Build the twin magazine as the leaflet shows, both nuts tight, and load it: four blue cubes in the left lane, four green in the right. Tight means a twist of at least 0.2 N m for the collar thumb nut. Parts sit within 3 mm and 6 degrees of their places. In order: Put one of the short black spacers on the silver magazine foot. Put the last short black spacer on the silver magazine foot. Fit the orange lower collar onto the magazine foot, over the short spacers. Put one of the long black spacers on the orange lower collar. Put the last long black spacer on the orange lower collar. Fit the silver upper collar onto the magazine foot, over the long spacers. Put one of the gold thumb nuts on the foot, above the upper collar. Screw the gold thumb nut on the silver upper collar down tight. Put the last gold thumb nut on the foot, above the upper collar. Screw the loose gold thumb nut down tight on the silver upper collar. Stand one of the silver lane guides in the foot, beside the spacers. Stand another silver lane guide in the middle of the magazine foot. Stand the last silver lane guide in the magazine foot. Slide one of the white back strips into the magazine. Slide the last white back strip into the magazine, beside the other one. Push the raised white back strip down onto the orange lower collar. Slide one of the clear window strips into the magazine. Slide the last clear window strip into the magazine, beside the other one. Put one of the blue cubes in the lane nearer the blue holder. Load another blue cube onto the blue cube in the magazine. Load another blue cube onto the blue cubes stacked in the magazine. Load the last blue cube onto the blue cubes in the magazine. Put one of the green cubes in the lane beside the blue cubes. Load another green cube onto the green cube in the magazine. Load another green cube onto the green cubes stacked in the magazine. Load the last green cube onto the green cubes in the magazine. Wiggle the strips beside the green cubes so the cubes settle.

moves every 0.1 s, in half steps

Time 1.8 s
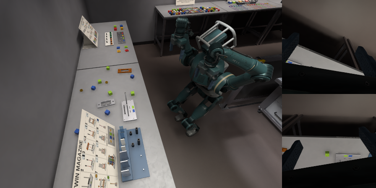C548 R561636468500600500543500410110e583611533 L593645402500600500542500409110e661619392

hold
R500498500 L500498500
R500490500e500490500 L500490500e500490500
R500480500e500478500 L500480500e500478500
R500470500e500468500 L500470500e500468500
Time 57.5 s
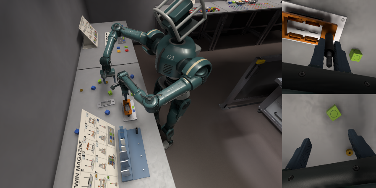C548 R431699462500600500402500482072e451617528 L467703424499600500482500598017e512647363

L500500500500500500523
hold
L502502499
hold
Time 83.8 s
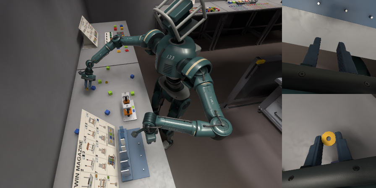C548 R383709454485582445403500526025e449637524 L508694333500600500482500598032e582635319

R611462450500422497500
R611462452499422498500
R611462455499422498500
R611462455499422498500
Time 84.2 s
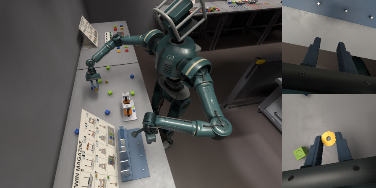C548 R407701444517582445405500469025e449636524 L508694333500600500482500598032e582635319

R609462456502422499500
R609462456502420499500
R606462459499422498500e482486450
R607462461499422498500
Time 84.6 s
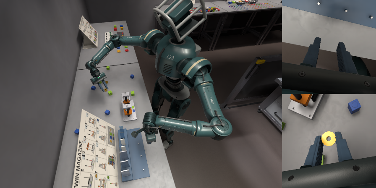C548 R430693435544582464437500423025e446633516 L508694333500600500482500598032e582635319

R606462462500422497500
R603464464502422499500
R597466464500426500500
R591470466499430498500
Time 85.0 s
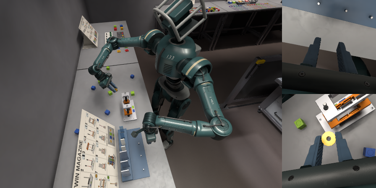C548 R452686427557582494489500401025e443631501 L508694333500600500482500598032e582635319

R568484475500448497500
R543500486500468500500
R521506493500484500500
hold
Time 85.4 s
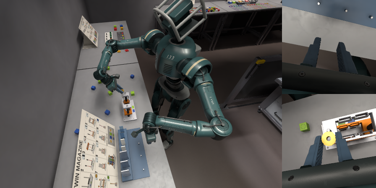C548 R462684423556582511517501402025e443631491 L508694333500600500482500598032e582635319

hold
hold
R510500502e499494506
R519500505499502498500e499496508
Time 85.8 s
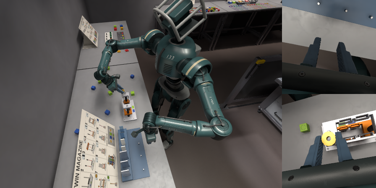C548 R464684424556582510517501402025e443631491 L508694333500600500482500598032e582635319

R522504505e499500506
R521508503
hold
hold
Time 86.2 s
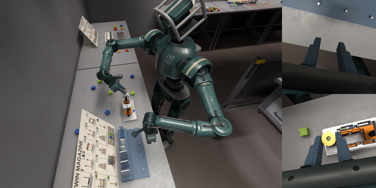C548 R467685424557582510517500401025e443631493 L508694333500600500482500598032e582635319

hold
R500502500
R500506500
R500510500
R500512500
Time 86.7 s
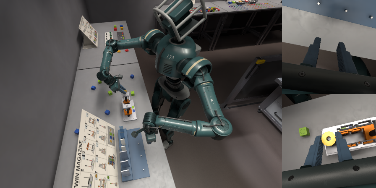C548 R467687424557582510517500401025e443632492 L508694333500600500482500598032e582635319

R500512500
R500510500
R502510499
R502510499
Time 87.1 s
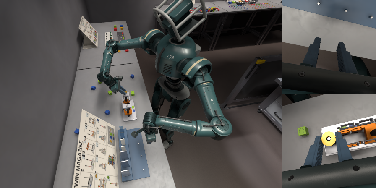C548 R467689424557582510517500401025e443633492 L508694333500600500482500598032e582635319

R500508500
hold
hold
R500500500
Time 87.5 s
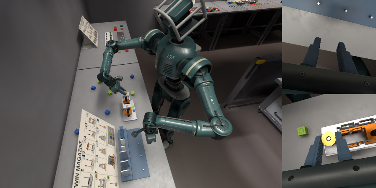C548 R467689424557581510517500401025e443633492 L508694333500600500482500598032e582635319

hold
hold
hold
R500502500500500500511
hold
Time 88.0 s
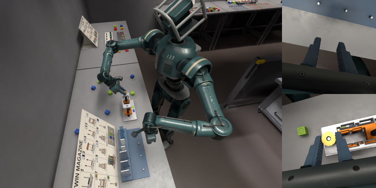C548 R467689424557582510517500401026e443633492 L508694333500600500482500598032e582635319

R502504499
R502504499500502500500
R500502500500502503500
R498502501497500513500
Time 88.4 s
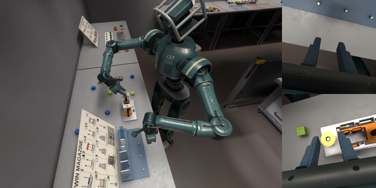C548 R467690424557582509516500401036e443633492 L508694333500600500482500598032e582635319

R500502500496500527500
R500504500493500542500
R498504501492500553500
R498504501490500557500
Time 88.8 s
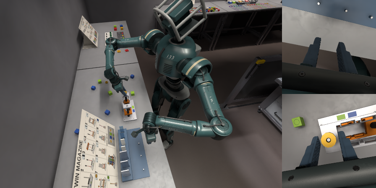C548 R467691424531595505516500401036e442628495 L508694333500600500482500598032e582635319

R500502500491500552500
R500500500494500536500
R499500498496500524500
hold
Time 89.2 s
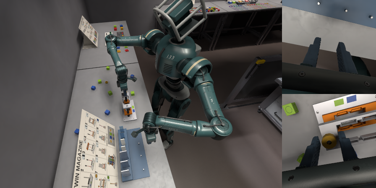C548 R467691424501600501516500401036e442623493 L508694333500600500482500598032e582635319

hold
R500500500500500500500
hold
R500500500500510500481
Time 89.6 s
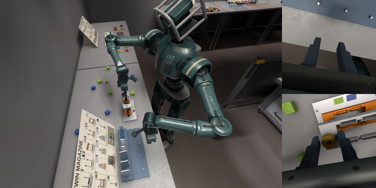C548 R467691424500600500515500401035e442623493 L508694333500600500482500598032e582635319

R500500500500534500500
R500500500500564500500e500494500
R500500500500592500500
R500500500500608500500
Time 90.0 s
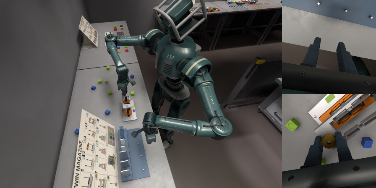C548 R467691424500600500462500407026e442623493 L508694333500600500482500598032e582635319

R500500500500614500500
R500500500500616500500
R501500502500616500500e502500499
R501500502502616499500
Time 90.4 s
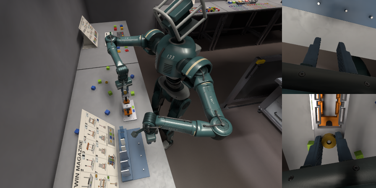C548 R467691424500600500405500469026e442624494 L508694333500600500482500598032e582635319

R501500502502616499500
R501500502502616499500
R501500502502618499500e500502500
R501500502503616500500
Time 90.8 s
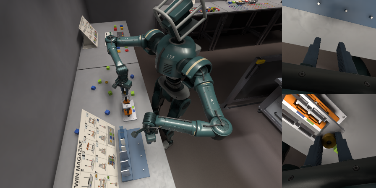C548 R467691424500600500414500552026e442625494 L508694333500600500482500598032e582635319

R501500502501616502500
R501500502500616500500
R501500502500616500500e500500500
R501500502502616499500
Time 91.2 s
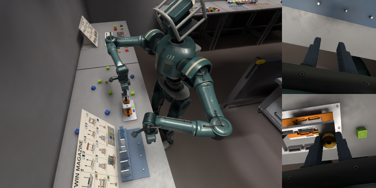C548 R467692424500600500484500599026e442626494 L508694333500600500482500598032e582635319

R503500500502616499500
R503500500502616499500
R503500500502616499500
R503500500502598499500e500498497
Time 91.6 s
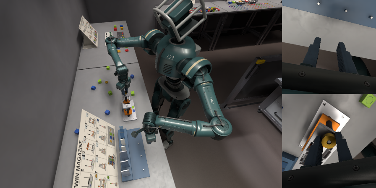C548 R467692424500600500564500577025e442627494 L508694333500600500482500598032e582635319

R503500500500554500500
R503500500500516500500
hold
hold
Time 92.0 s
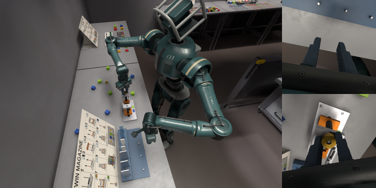C548 R467692424500600500574500567025e442626494 L508694333500600500482500598032e582635319

R503500500502472499510
R503500500500442500509
R500500500500412500500
R497500500500390500500
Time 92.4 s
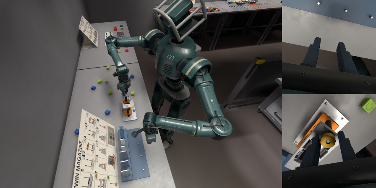C548 R467692424500600501534499594034e442626494 L508694333500600500482500598032e582635319

R499500498500380500500
R500500500500380500500
R500500500499382498500e500490497
R500500500499380498500
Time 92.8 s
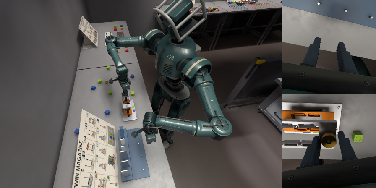C548 R467692424501600501448500586034e442625493 L508694333500600500482500598032e582635319

R500500500497380500500
R500500500498378501500
R500500500500380500500
R500500500500380500500
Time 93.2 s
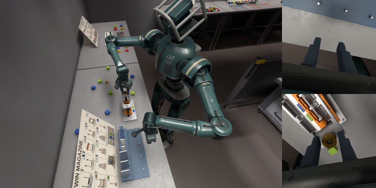C548 R467692424500600501401500513034e442625493 L508694333500600500482500598032e582635319

R500500500500378500500e498492501
R500500500499380498500
R500500500499382498500
R500500500500380500500
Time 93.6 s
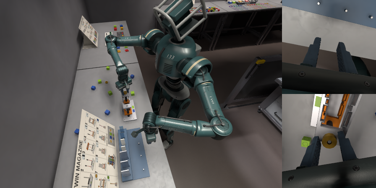C548 R467692424500600500428501431034e442624493 L508694333500600500482500598032e582635319

R500500500500380500500e500492500
R500500500500380500500
R500500500500380500500
R500498500499380498500
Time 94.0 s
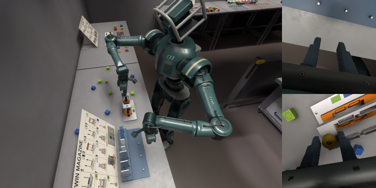C548 R467692424500600501509501400034e442623493 L508694333500600500482500598032e582636319

R500500500499380498500e500494503
R500500500500380500500
R500500500500378500500
R500500500500378500500
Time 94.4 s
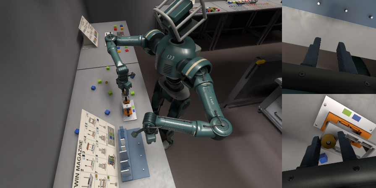C548 R467692424500600501584500445034e442622493 L508694333500600500482500598032e582636319

R498500501500380500500e500496500
R500500500500388500500
R500500500500430500500
R500500500500474500500
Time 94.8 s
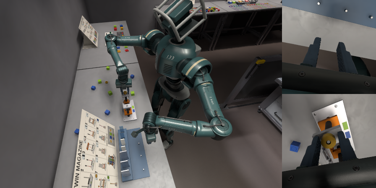C548 R467692424500600501600500507034e442622493 L508694333500600500482500598032e582636319

hold
hold
R500500500500528500482
R500500500500558500500
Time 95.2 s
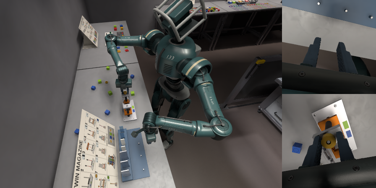C548 R467692424500600501600500493026e442622493 L508694333500600500482500598032e582636319

R500500500500588500500e500496500
R500500500500608500500
R500500500500618500500
R500500500500622500500
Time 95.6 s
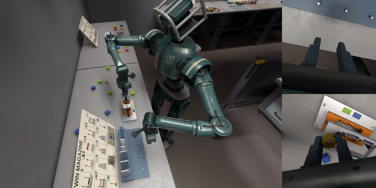C548 R467692424500600500565500424026e442622493 L508694333500600500482500598032e582635319

R500500500500620500500
R500500500500620500500e500496500
R500500500500622500500
R500500500502620499500
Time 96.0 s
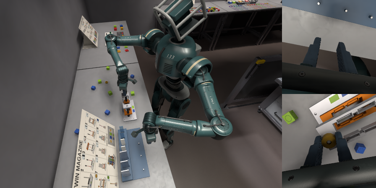C548 R467692424500600500481500402026e442623493 L508694333500600500482500598032e582635319

R500500500502620499500
R501500502501620502500
R501500502501620502500e498502501
R501500502500620500500
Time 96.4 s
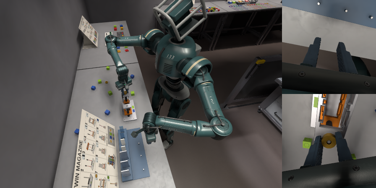C548 R467692424500600500411500454026e442624493 L508694333500600500482500598032e582635319

R501500502500620500500e498502501
R501500502502620499500
R501500502502622499500
R501500502502620499500e500502500
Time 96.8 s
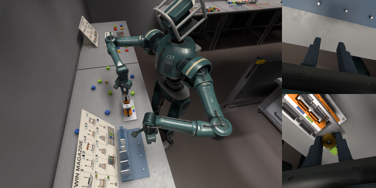C548 R467692424500600500408500540026e442625494 L508694333500600500482500598032e582635319

R501502502500620500500
R501502502501620502500
R501502502502620499500e500500497
R501502502502620499500
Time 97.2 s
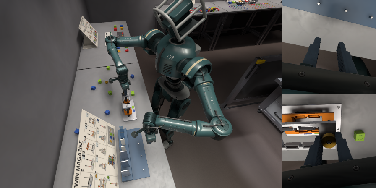C548 R467692424500600500474500597025e442625494 L508694333500600500482500598032e582635319

R501500502502620499500
R501500502502620499500
R501500502503620500500
R501500502503612500500
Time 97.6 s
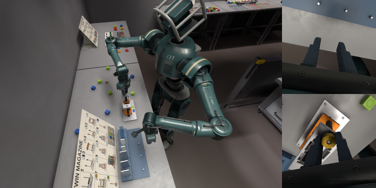C548 R467692424500600500559500581025e442627494 L508694333500600500482500598032e582635319

R501500502500570500500
R501500502500526500500
hold
hold
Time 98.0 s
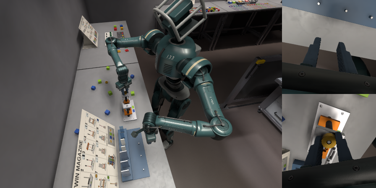C548 R467692424500600500574500567025e442628494 L508694333500600500482500598032e582635319

R501500502500472500510
R501500502500442500509e500492497
R502500499500412500500
R500500497500392500500
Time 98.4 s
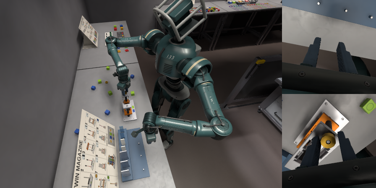C548 R467692424500600500534500594034e442627494 L508694333500600500482500598032e582635319

R499500498500382500500
R500500500500378500500e498488501
R500500500500380500500
R500500500500380500500
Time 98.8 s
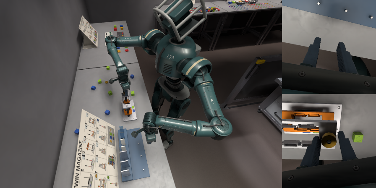C548 R467692424500600501448499586034e442625493 L508694333500600500482500598032e582635319

R500500500499380498500
R500500500499380498500
R500500500500382500500
R500500500500380500500e499492498
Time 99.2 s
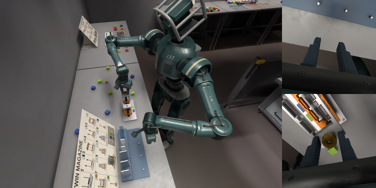C548 R467692424500600501401500513034e442625493 L508694333500600500482500598032e582635319

R500500500500378500500
R500500500499380498500
R500500500499380498500
R498500501499380498500e502494499
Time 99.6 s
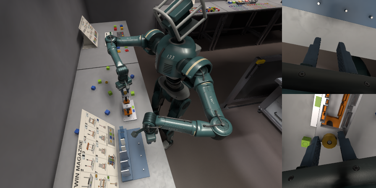C548 R467692424500600501428501431034e442624493 L508694333500600500482500598032e582635319

R500500500500380500500
R500500500498380501500
R500500500500380500500
R500500500500380500500
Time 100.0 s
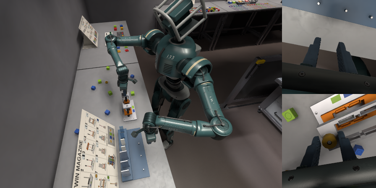C548 R467692424500600501509501400034e442623493 L508694333500600500482500598032e582635319

R500500500499380498500e500492503
R500500500499380498500
R500500500500380500500
R500500500500378500500
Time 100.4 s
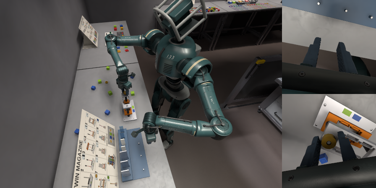C548 R467692424500600500584500445034e442622493 L508694333500600500482500598032e582635319

R500500500500378500500
R498500501500390500500e500492500
R500500500500430500500
R499500498500474500500
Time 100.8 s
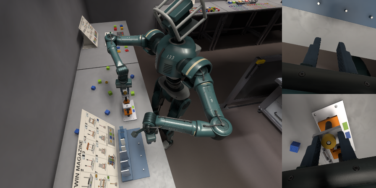C548 R467692424500600501600500507034e442622493 L508694333500600500482500598032e582635319

hold
R500500500
R500500500500506500482
R500500500500528500500
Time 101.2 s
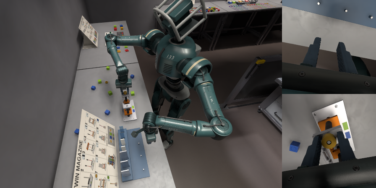C548 R467692424500600501600500503028e442622493 L508694333500600500482500598032e582635319

R500500500500556500500
R500500500500586500500
R500500500500608500500
R500500500501618502500e500498497
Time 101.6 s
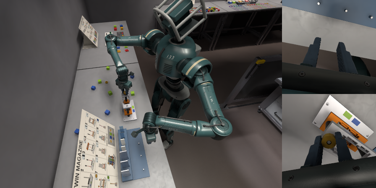C548 R467692424500600500580500440025e442623493 L508694333500600500482500598032e582635319

R500500500501620502500
R500500500500622500500
R500500500500622500500
R500500500500620500500
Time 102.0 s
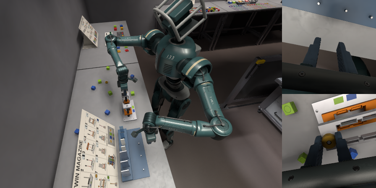C548 R467692424500600500503500400025e442623493 L508694333500600500482500598032e582635319

R500500500500620500500e500498503
R500500500500622500500
R501500502500620500500
R501500502500620500500
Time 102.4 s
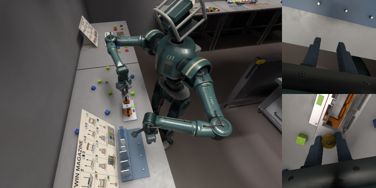C548 R467692424500600500424500436025e442624493 L508694333500600500482500598032e582636319

R501500502502620499500
R501500502502620499500e500498497
R501500502502620499500
R501500502502620499500
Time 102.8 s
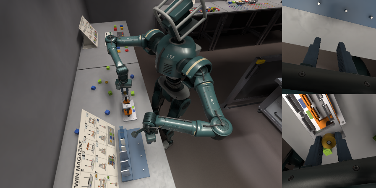C548 R467692424500600500402500519025e442624494 L508694333500600500482500598032e582635319

R501500502502620499500
R501500502501622502500
R501500502501620502500e500502497
R501500502502618499500
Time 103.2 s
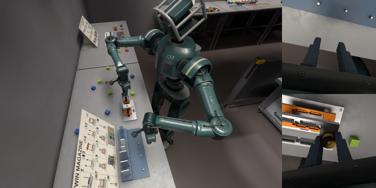C548 R467692424500600500454500589025e442626494 L508694333500600500482500598032e582635319

R501500502502620499500
R501500502502622499500e500502500
R501500502502620499500
R501500502503620500500
